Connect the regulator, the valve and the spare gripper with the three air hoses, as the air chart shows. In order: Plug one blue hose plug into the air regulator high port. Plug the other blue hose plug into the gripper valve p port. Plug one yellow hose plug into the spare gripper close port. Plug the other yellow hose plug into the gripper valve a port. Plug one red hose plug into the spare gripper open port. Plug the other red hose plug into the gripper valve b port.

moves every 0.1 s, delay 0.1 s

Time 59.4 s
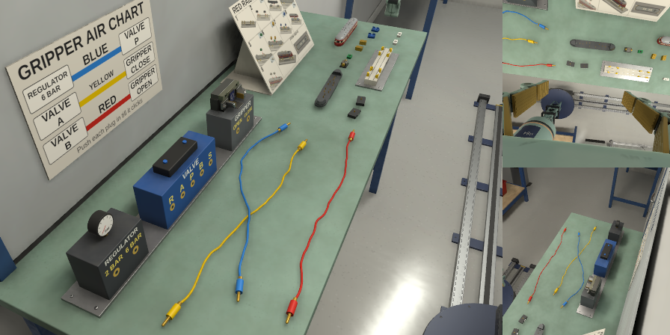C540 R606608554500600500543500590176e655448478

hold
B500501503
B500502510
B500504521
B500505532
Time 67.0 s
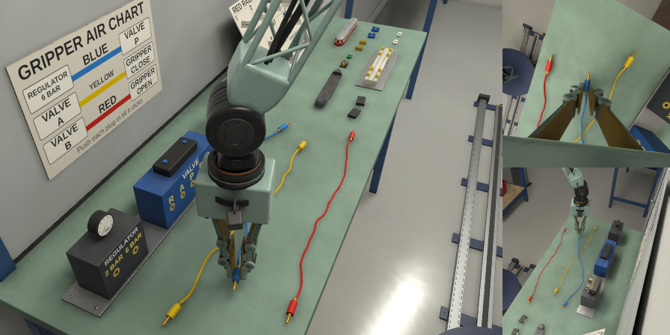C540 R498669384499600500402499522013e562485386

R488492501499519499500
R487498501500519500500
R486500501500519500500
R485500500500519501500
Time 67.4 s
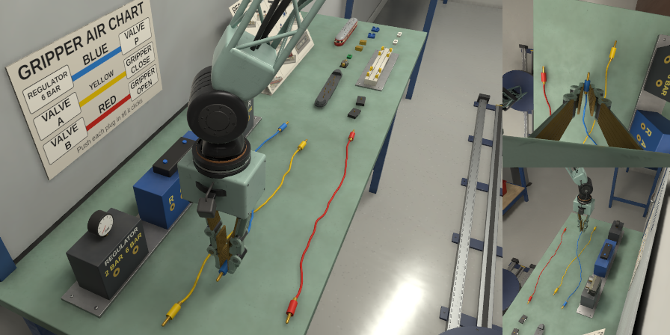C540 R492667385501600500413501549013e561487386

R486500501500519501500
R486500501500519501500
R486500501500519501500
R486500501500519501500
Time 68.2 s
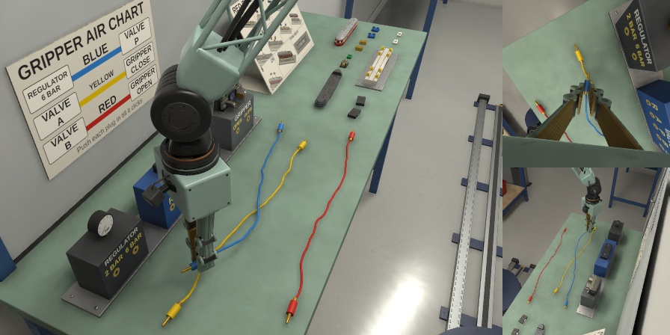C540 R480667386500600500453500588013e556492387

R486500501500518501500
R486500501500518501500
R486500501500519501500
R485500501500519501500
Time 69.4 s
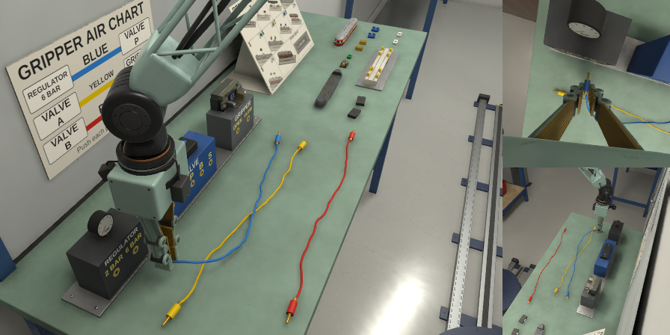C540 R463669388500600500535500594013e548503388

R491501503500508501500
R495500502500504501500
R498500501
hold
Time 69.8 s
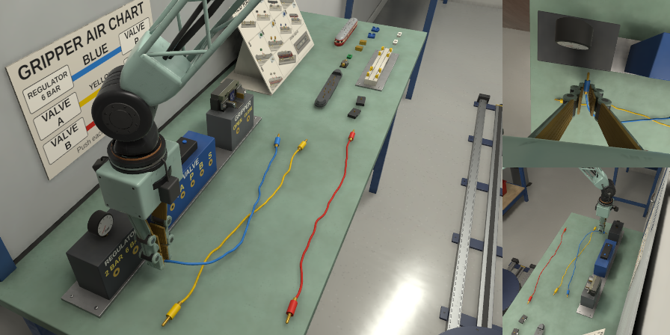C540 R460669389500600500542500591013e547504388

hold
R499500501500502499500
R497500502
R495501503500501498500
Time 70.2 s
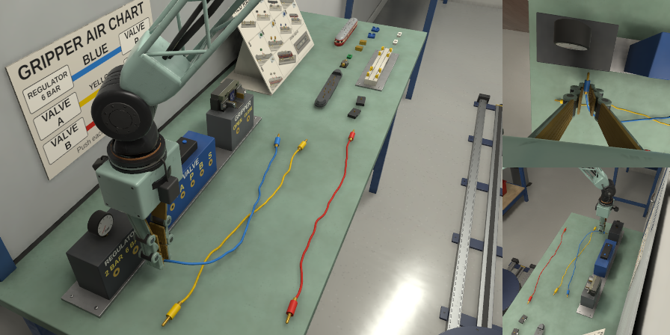C540 R460669389500600500544500590013e547505389

R493501504
R492500504
R492500504500500501500
R492500504
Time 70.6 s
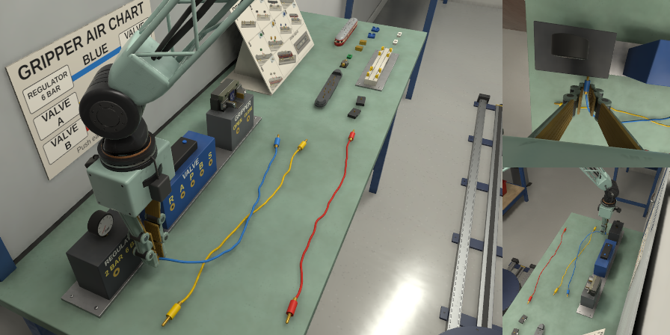C540 R457669390502600500544500590013e545508390

R491500505
R490500505
R490500505
R490500505
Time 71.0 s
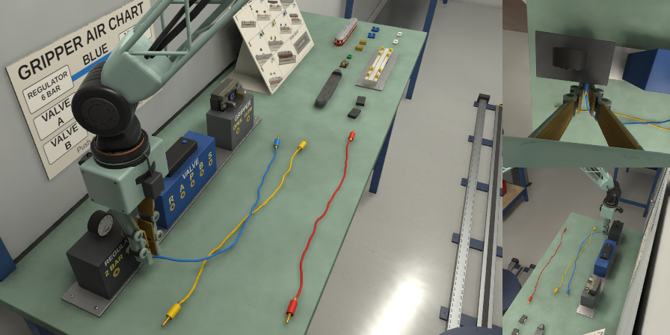C540 R454669392502600499544500590013e544510390

R490501505
R491500504
hold
hold
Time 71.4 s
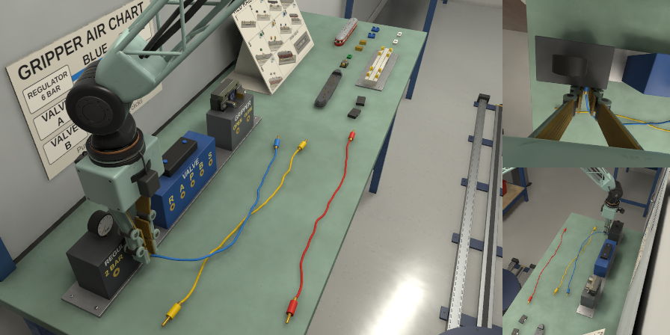C540 R453669392503600499544500590013e543512391

R497500502
R500500501
R501500500
hold
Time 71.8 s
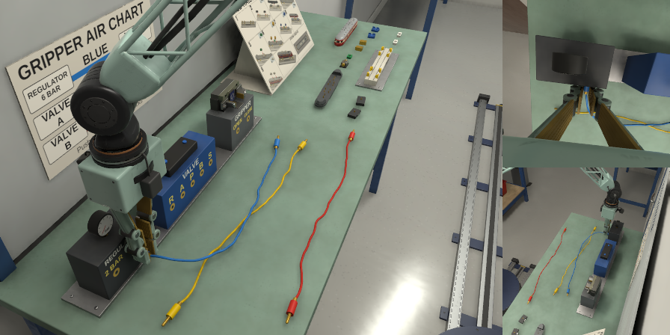C540 R453669392501600499544500590013e544510391

R502500500
hold
hold
R502499501500501499517
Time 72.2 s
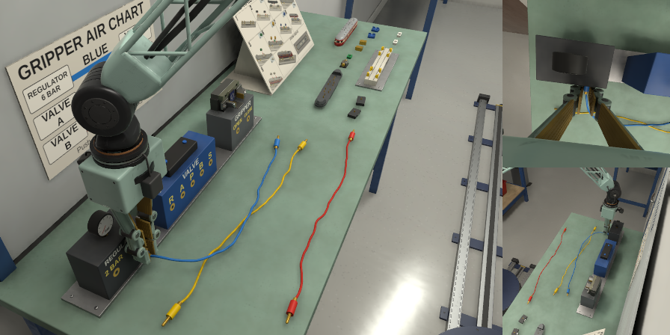C540 R453669392501600500544500590013e544510391

hold
hold
hold
R500501499
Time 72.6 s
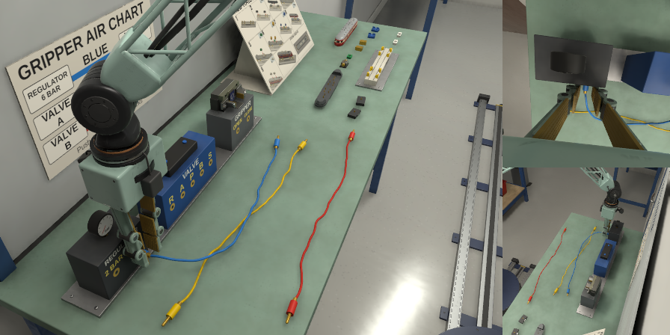C540 R453669392501600500544500590030e544510391

hold
hold
hold
R503494499
R506488498
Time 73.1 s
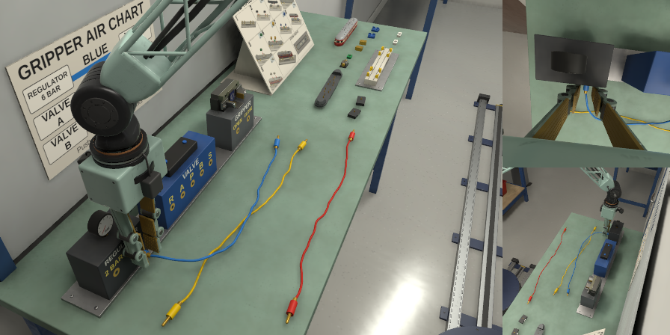C540 R453669392502600500544500590030e544509391

R510483499500497501500
R512484503500494501500
R514488513499489500500
R517494524499484500500
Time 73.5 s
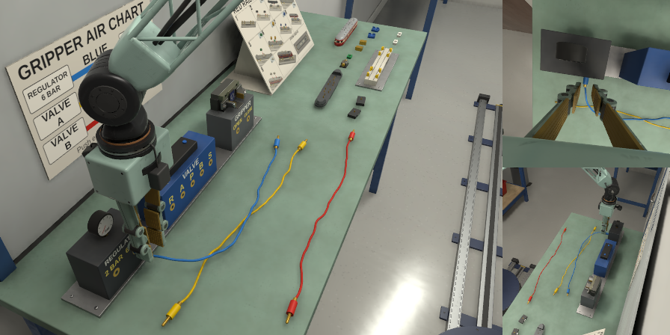C540 R458662393500600500539500592030e549502392

R520499535499481501500
R525499542499481501500
R527499546499481501500
R528500548499481501500
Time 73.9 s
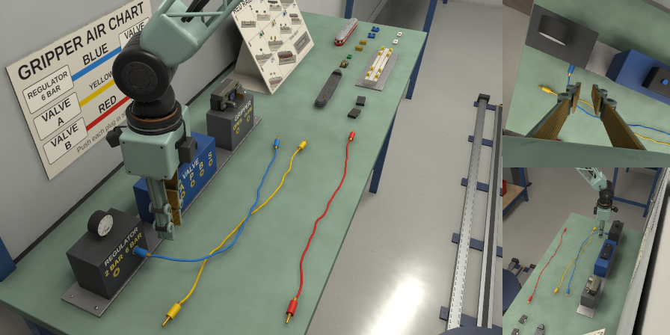C540 R467662408498600498512502599030e555495403

R529500548499481501500
R528499549500481500500
R528500548500481500500
R528500548500482500500
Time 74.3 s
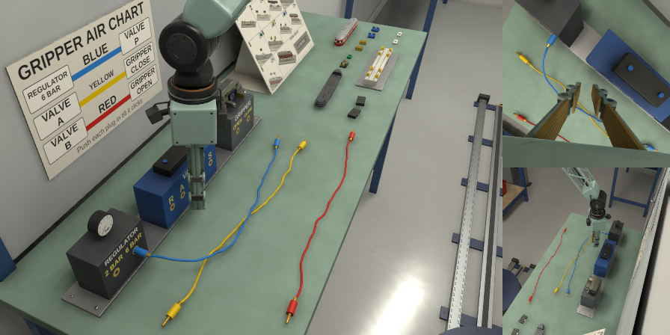C540 R479662429496600496483504598030e561490417

R528500548500482501500
R529500548500481501500
R529500548500481500500
R528500548500481500500
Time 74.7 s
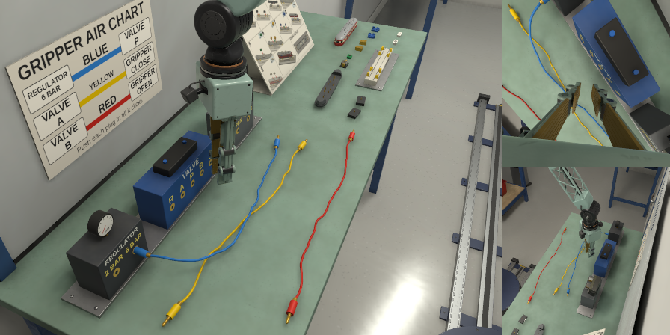C540 R492662449495600493456504590030e568487431

R527500548500481501500
R528500549500481501500
R529500549500481501500
R529500548500481501500
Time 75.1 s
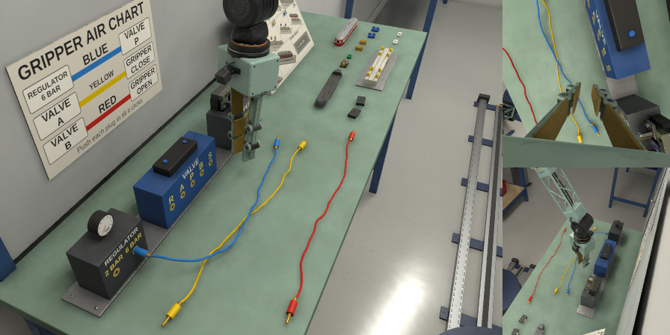C540 R502662467495599491435504576030e574486442

R529500548500481501500
R528500547501481501500
R526502544501481500500
R523505539500481500500
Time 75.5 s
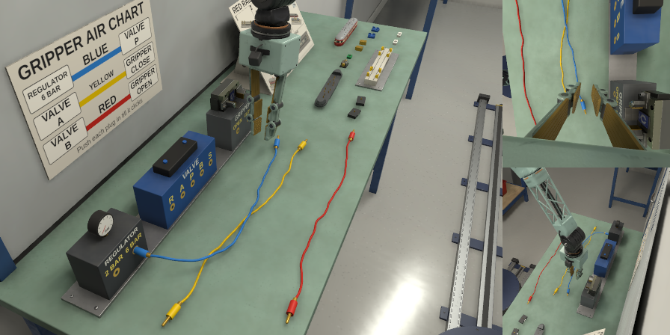C540 R516662490495599488414502551030e583487459

R518512532500482501500
R514518524500482501500
R509519515501484501500
R505517509501487501500
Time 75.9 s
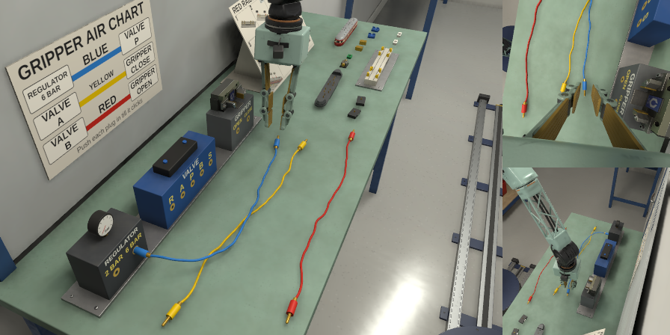C540 R523666501496599485404501529030e585491467

R502512503501492500500
R500507501501496500500
R499502500501498500500
hold
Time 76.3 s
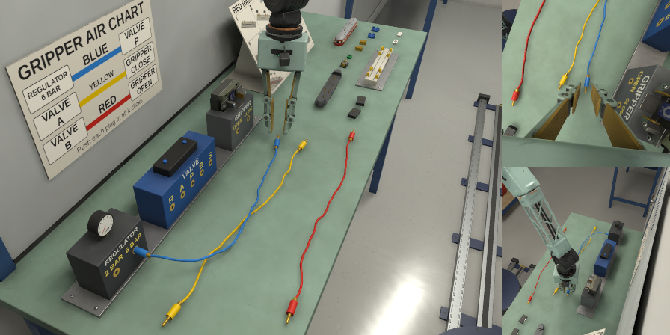C540 R524671504498599485401500515030e583495470

hold
hold
R500500500500504500500
R500501499500508499500
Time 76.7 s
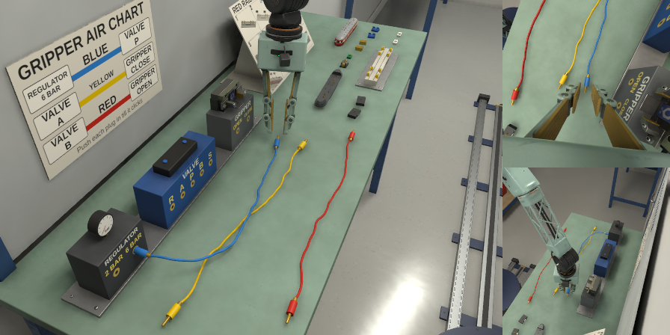C540 R524671504498599485401500515030e583495470

R500500499500512499500
R500500499500516499500
R500500499500519499500
R500500499500519499500
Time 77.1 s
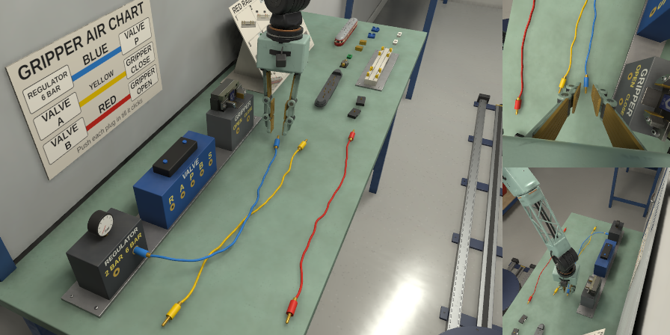C540 R524672503497599486405501531030e583495470

R500500498500519499500
R500500498500519499500
R499500498500519499500
R499500498499519499500
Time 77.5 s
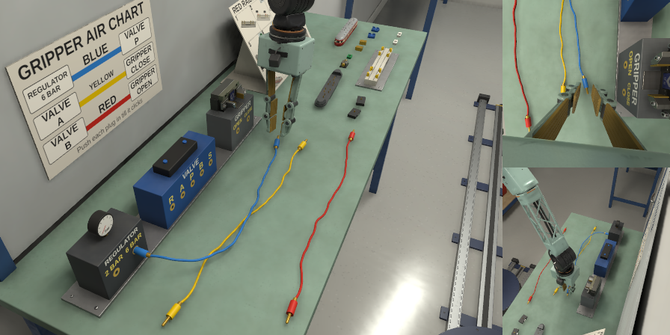C540 R524672503494599487420503560030e584493469

R500500498499519499500
R500500499500519499500
R500500498500519499500
R500500498500519499500
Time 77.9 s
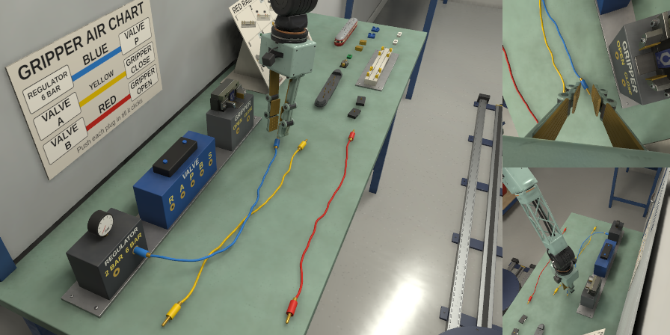C540 R524672502492599489441504580030e584492468

R499500499500519499500
R499500498500518499500
R500500498500518498500
R500500498500519499500
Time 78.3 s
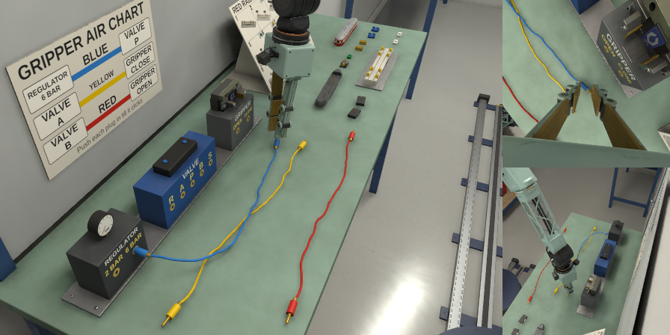C540 R524672501491599491466505594030e584491466

R499500499500519499500
R500500499499519499500
R500500498499519499500
R500500498500519499500
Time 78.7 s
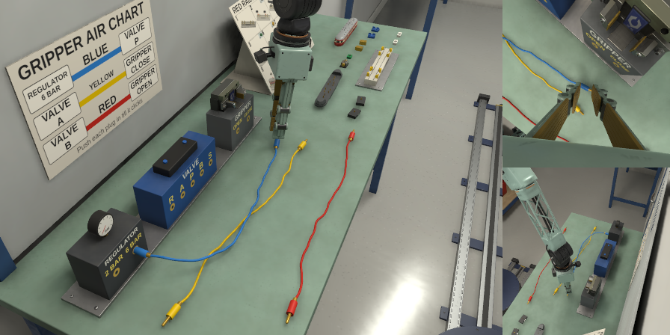C540 R523672500490599493494507600030e584490465

R499500498500519499500
R499500498500519498500
R500500498500519498500
R500500498500518499500
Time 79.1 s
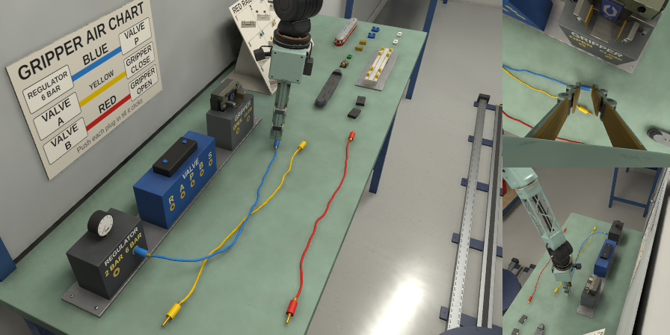C540 R523672500491599495523507597030e584490464

R500500499500518499500
R499500499500519499500
R499500498500519499500
R500500498500519498500
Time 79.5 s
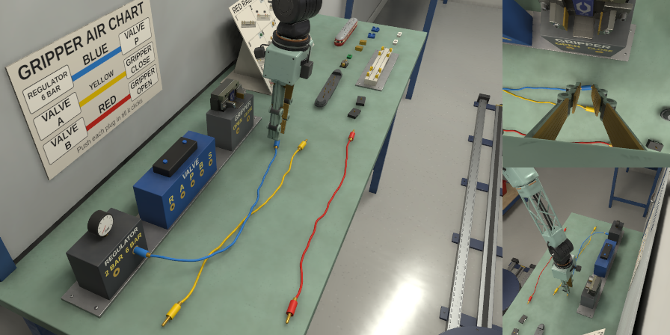C540 R523672499491600498549506587030e583489462

R500500498500519498500
R500500498500519499500
R500500498500519499500
R500500498500518499500
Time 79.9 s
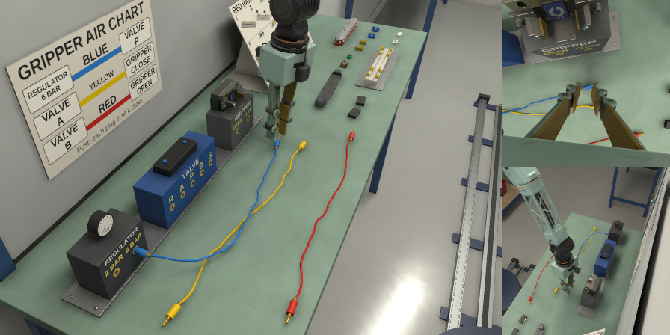C540 R523672498492600500572505569030e582489460

R499501498500518499500
R500501498500519499500
R500500499500519498500
R500500498499519498500
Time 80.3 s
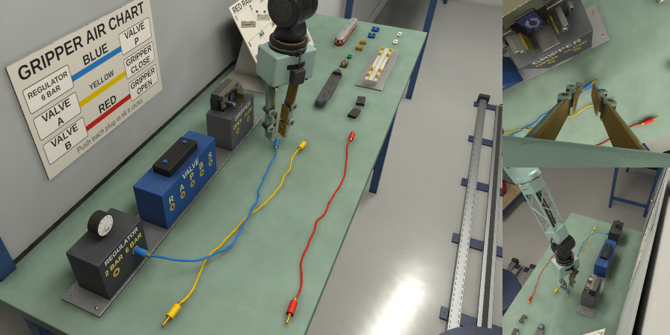C540 R523672497494600502589504546030e581489459

R499500498499519499500
R499500499500519499500
R500500499500519499500
R500500498500519499500
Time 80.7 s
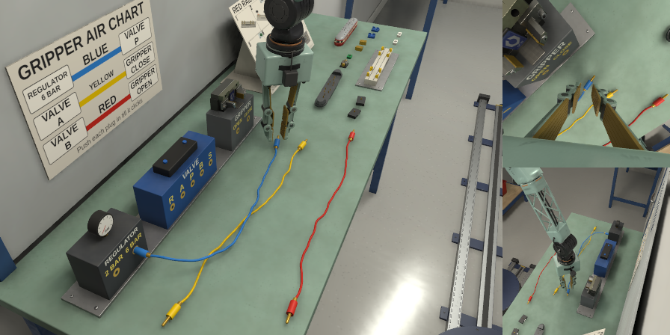C540 R523672497496600502597503523030e580489458

R500500498500519499500
R499500498500518498500
R500500499500516498500
R500500499500513499500
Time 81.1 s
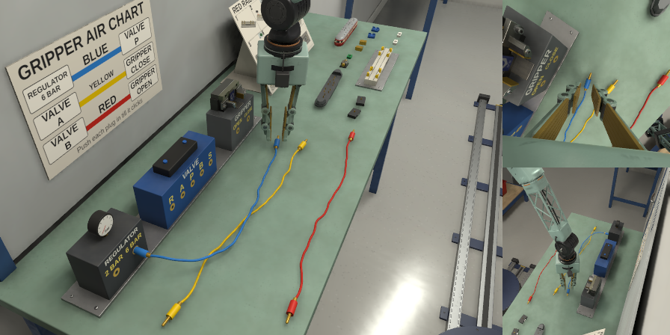C540 R523672496499600502600501492030e579490457

R500500499500508500500
R500500500500504500500
R500500500
hold
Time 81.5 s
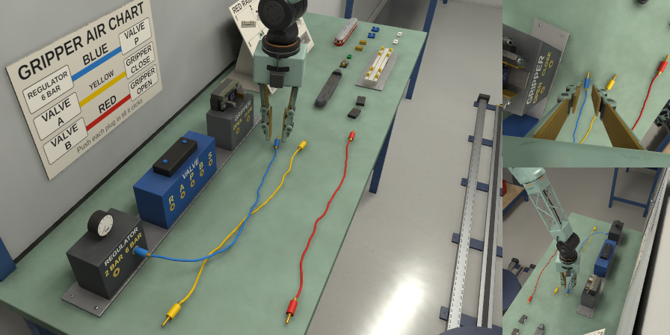C540 R523672496500600502598500480030e578490457

hold
hold
R500505500
R500511500
R500515501500499499500
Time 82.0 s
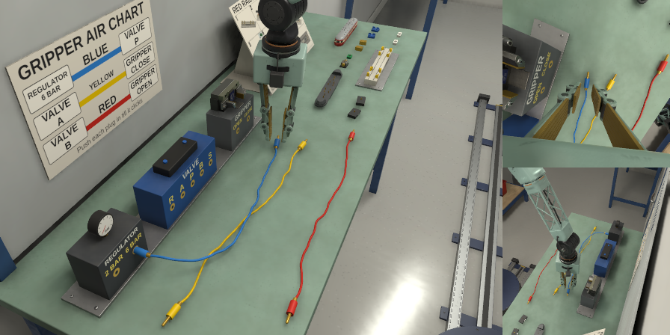C540 R523673496500600503598500481030e578491457

R500514501
R500513500
R500510500
R500507500
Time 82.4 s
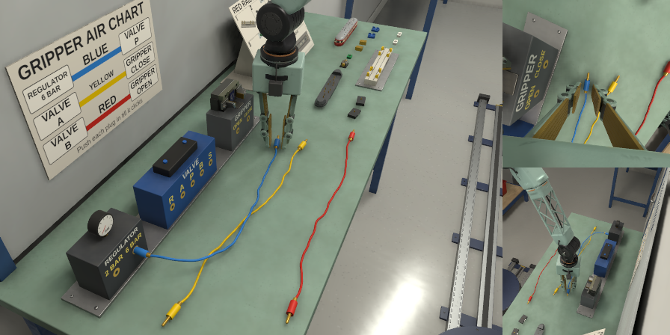C540 R523679496501600502598499482030e575496459

R500504500
R500502500
hold
R500500500500500500470
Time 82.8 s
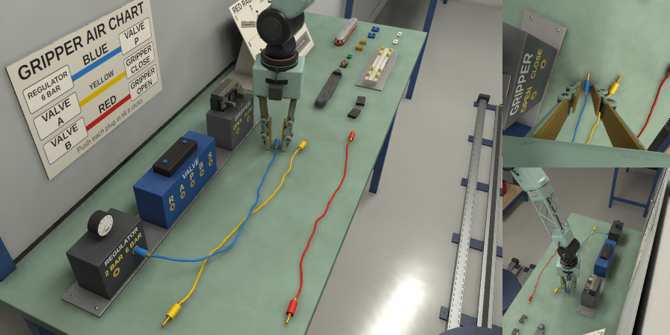C540 R523681496501600502598499482030e574496460

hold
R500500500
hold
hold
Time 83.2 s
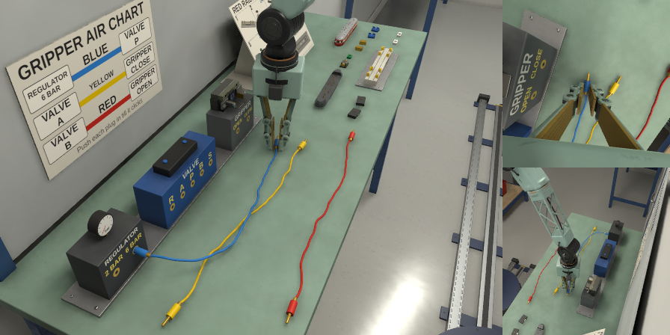C540 R523681496501600502598499482013e574496459

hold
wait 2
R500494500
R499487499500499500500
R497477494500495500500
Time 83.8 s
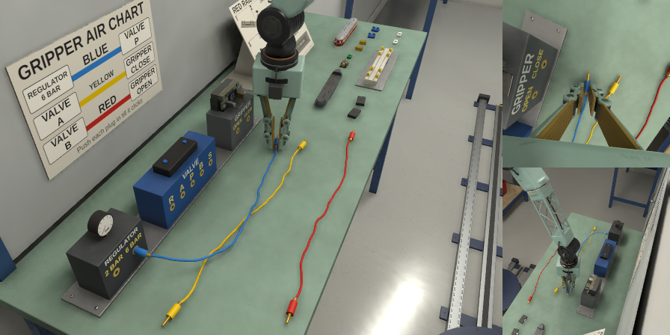C540 R523678496501600503598500482013e575494459

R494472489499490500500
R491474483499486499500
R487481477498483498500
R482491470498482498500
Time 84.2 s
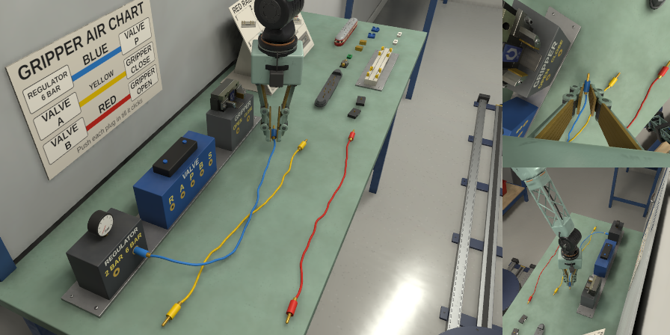C540 R520669491500600502600500498015e578489454

R479497465498481499500
R478500463498481500500
R479500462498482500500
R479500463497482500500
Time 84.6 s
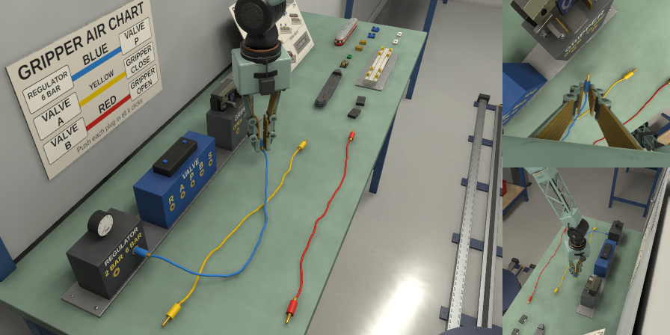C540 R510667474502600501596497529013e572488442

R478501463497481500500
R478501463497481499500
R479500462498482500500
R478500463498482500500
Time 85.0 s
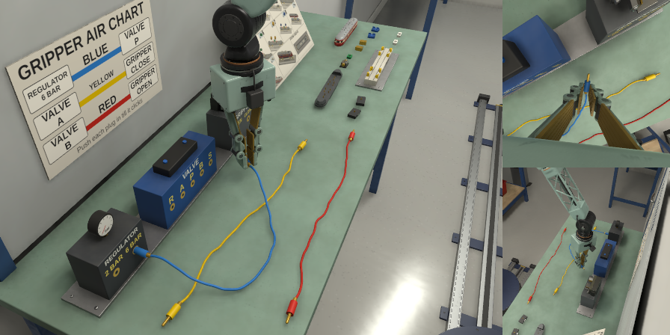C540 R500667458504600499584497554013e566490432

R479500463498481500500
R480501466497481500500
R482503469497482500500
R482504476497482500500
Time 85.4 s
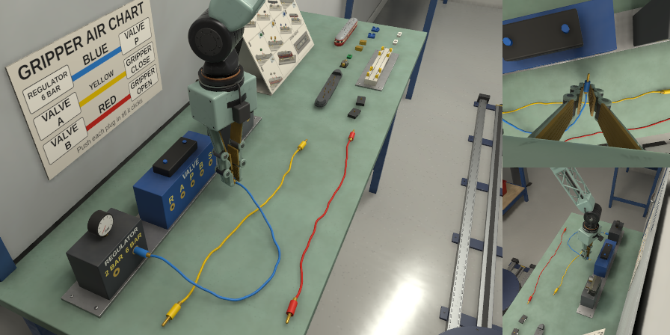C540 R493667445505600499568497573013e562492425

R483505482498482500500
R484502490498485500500
R487502496498488501500
R491502500499492501500
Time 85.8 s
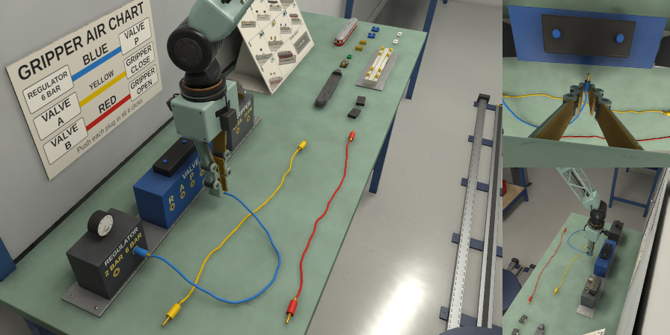C540 R485669438507600497546499589013e556497421

R495501501499496501500
hold
hold
hold
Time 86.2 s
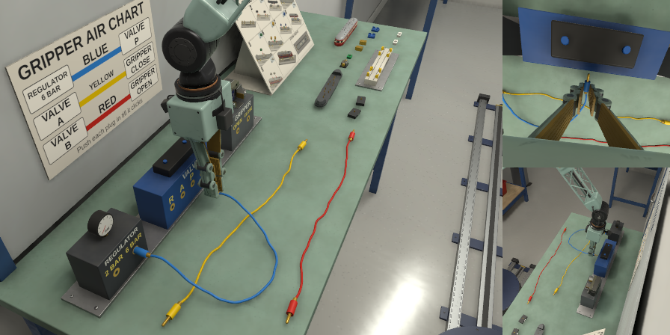C540 R484669438507600497543500590013e556498421

hold
R498499501499500497500
R497499501498499494500
R496500502497499493500
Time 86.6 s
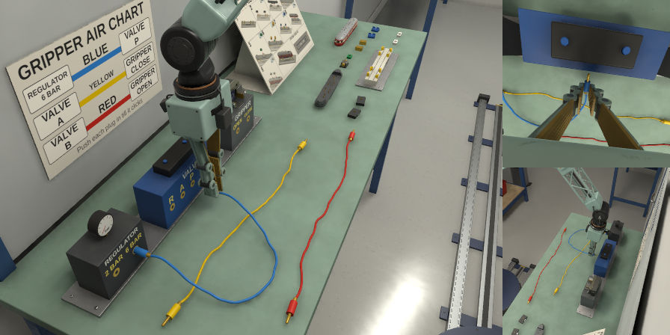C540 R483669439510599496543500590013e555500422

R497500502497500493500
R497500502497500494500
R497500501497500494500
R495500502498500496500
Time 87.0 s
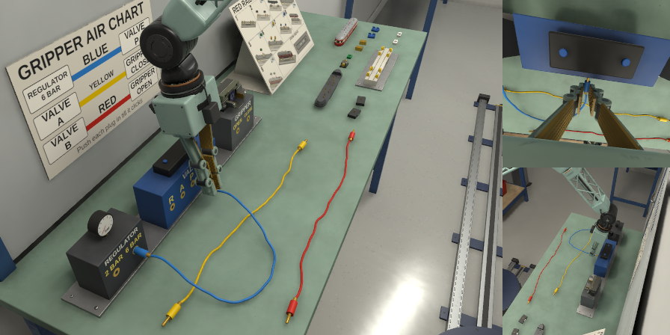C540 R482668439520598491542500591013e550507424

R493500503
R493500503
R494501503
R495501503
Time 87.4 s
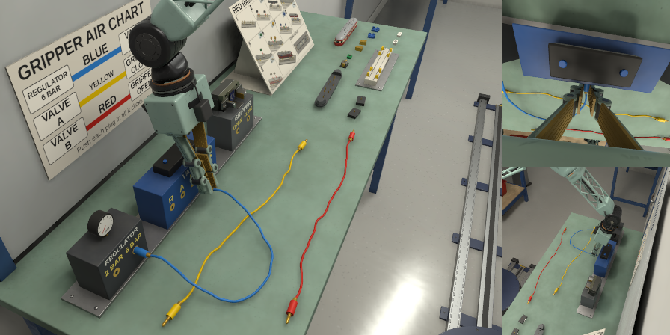C540 R479668440521597491542500591013e549510425

R495500503
hold
hold
hold
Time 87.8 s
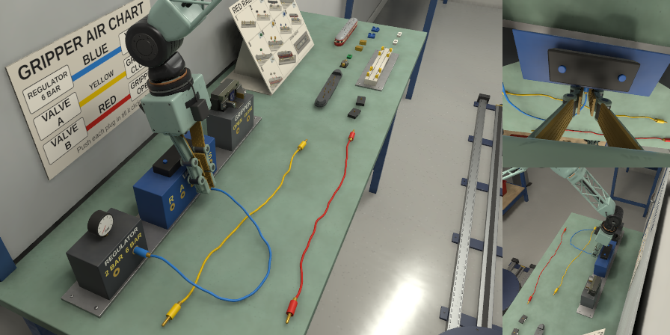C540 R478669441521597490542500591013e548511425

R498500501500500500516
hold
hold
hold
